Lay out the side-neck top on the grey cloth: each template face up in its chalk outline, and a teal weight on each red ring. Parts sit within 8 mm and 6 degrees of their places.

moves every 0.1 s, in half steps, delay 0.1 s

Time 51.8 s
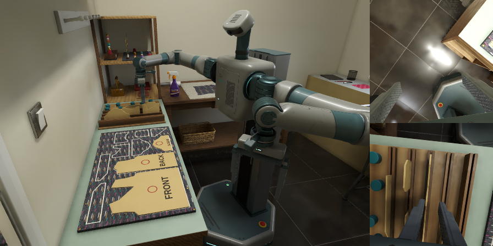C526 R427641626500600499517499402029e489576684 L555630393500600500415500553128e639575386

R500496506
hold
hold
hold
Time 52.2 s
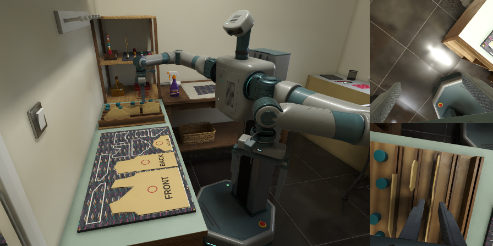C526 R427641628500600500520500402029e490576685 L555630393500600500415500553128e639575386

hold
R503498499
R501498496
hold
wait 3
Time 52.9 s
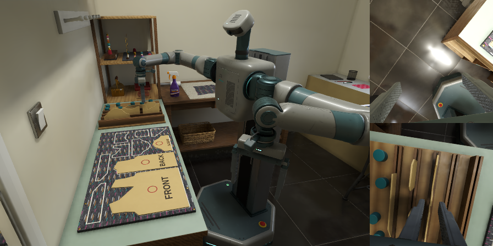C526 R427641627500600500520500402029e489576685 L555630393500600500415500553128e639575386

R502510501
R502526501
R502552501
R502574501
R502586501
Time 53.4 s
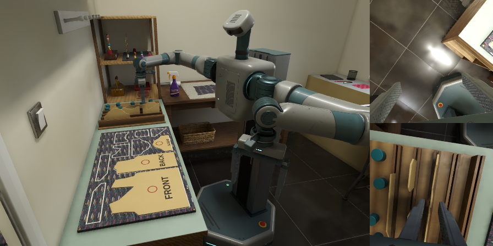C526 R427644627500600500520500402029e489576685 L555630393500600500415500553128e639575386

R502586501
R504570501
R503552503
hold
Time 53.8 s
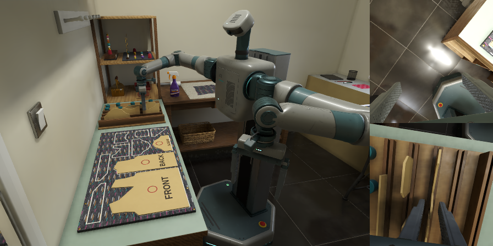C526 R427657627500600500520500402029e488578684 L555630393500600500415500553128e639575386

R502512501
hold
hold
hold
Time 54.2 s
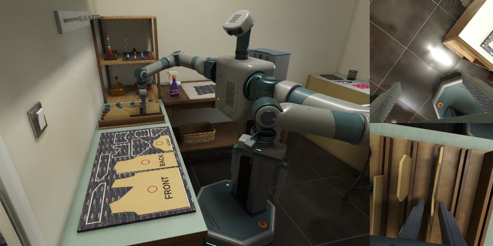C526 R427661627500600500520500402029e488578684 L555630393500600500415500553128e639575386

R502500501500500500470
hold
hold
R502498501
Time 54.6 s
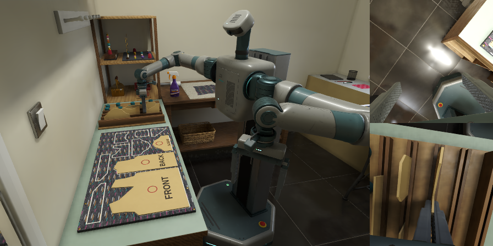C526 R427661627500600500520500402003e488578684 L555630393500600500415500553128e639575386

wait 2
R502484501
R500466500
R501434498
R499406496
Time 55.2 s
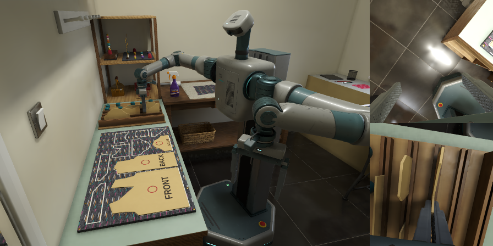C526 R427659628500600500521500402003e489578684 L555630393500600500415500553128e639575386

R498394485500506500500
R496396472501514498500
R493414448501524498500e458478474 Le497500501
R490438426501534498500e443476461
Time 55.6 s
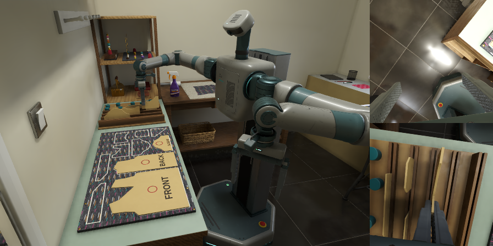C526 R426645626500600500518500402003e488576684 L555630393500600500415500553128e639575386

R487466400501546498500e426474448
R485490380502554501500e409476430
R484506363503562499500 Le499498502
R484516355503566499500
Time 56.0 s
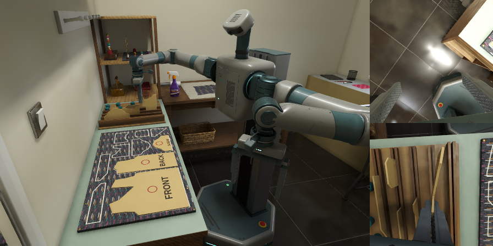C526 R424638612501600500496500400003e478573677 L555630393500600500415500553128e639575386

R486520349503568499500
R491524346503568499500
R492524345505570497500
R494526343506570495500
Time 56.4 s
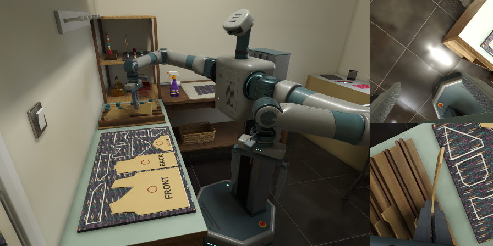C526 R421641589502600502462503408003e461570662 L555630393500600500415500553128e639575386

R495524341506570494500e410498357
R497524342506570494500e419498349
R497524340507570492500e428500346
R499524341507568492500e438508343
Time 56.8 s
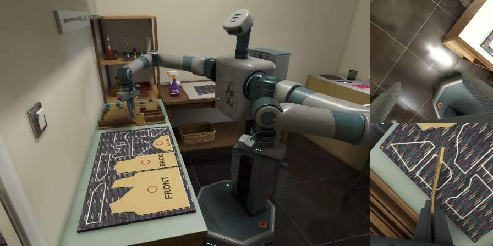C526 R420645565507600504431508428003e447570641 L555630393500600500415500553128e639574386

R500522343507566490500e449508342
R502520352507562490500
R502518371505554491500
R502512392504544493500
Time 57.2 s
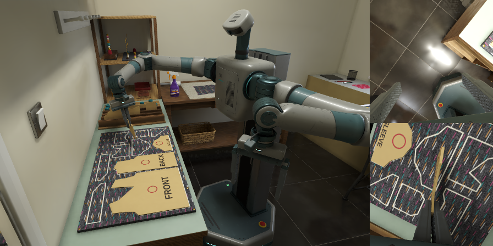C526 R419649540514599506411515458003e438571616 L555630392500600500415500553128e639575386

R503510421501532496500
R501506448501522498500
R503502471
hold
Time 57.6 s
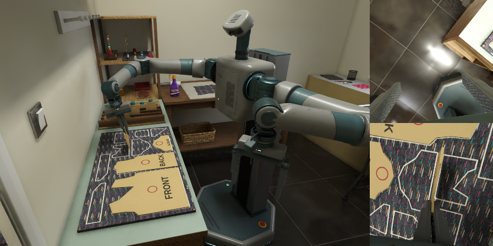C526 R420651525518598505404519477003e435573602 L555630392500600500415500553128e639575386

hold
R500500500500502500500
hold
hold
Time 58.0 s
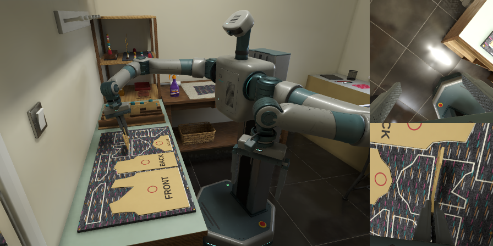C526 R420651523518598504404519480003e435573601 L555630392500600500415500553128e639575386

R501506503
R501516503
R501532503
R501544503
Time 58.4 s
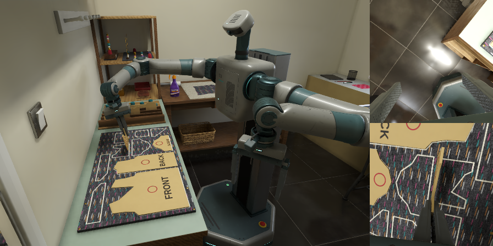C526 R419652523518598504404519480003e435574600 L555630392500600500415500553128e639575386

R501542503
R501534504
R501520503
R501510503500500500519
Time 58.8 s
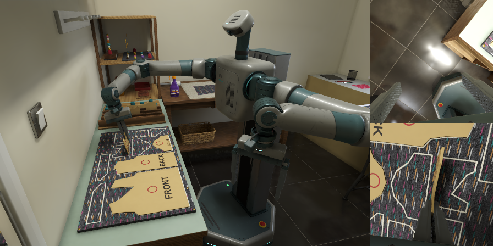C526 R419658523519598504404519480003e435577600 L555630392500600500415500553128e639575386

hold
hold
hold
R501502503497500501500e499494497
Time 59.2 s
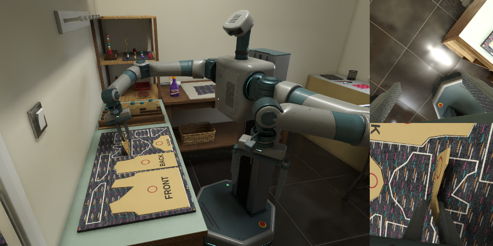C526 R419660523519598504404519480022e435578600 L555630392500600500415500553128e639575386

R497518501497500510500e501500504
R493534502495500522503e502504513 Le496494501
R491542501493500529500e501508517
R489536501492500531505
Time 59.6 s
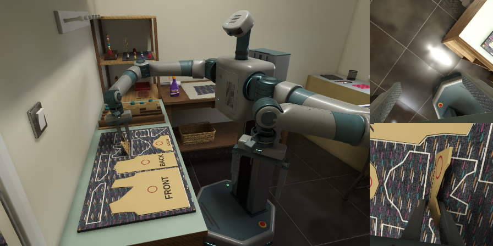C526 R419663523513599503403513480025e435578601 L555630392500600500415500553128e639575386

R484522499494500525500
R476510497495500517522
R472502496497500510500
R470498495498500506517
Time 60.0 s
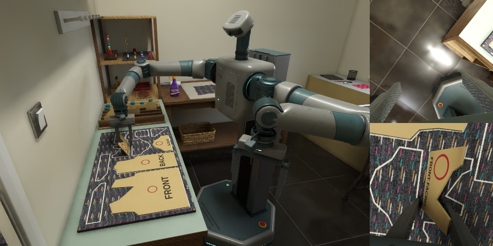C526 R416667523500600500402500480052e435578603 L555630392500600500415500553128e639575386

R472496496498500506500
R476496497498500506512
R482496498498500506500
R488496498499500504506
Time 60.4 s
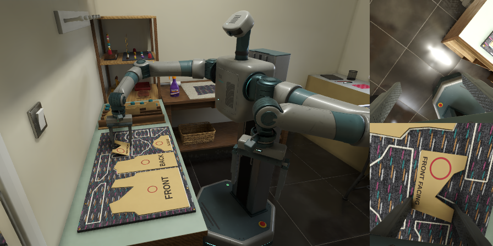C526 R412667522497600499402497480082e435579603 L555630392500600500415500553128e639575386

R492496500499500504500
hold
hold
hold
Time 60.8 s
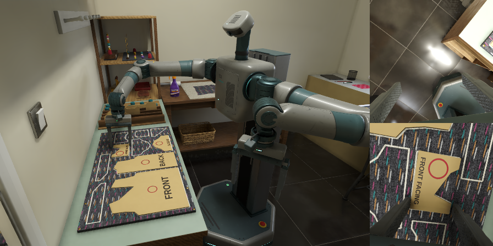C526 R410666521495600499402495480088e435578602 L555630392500600500415500553128e639575386

R501492503
R501482503
R501468503
R501460503
R499460502
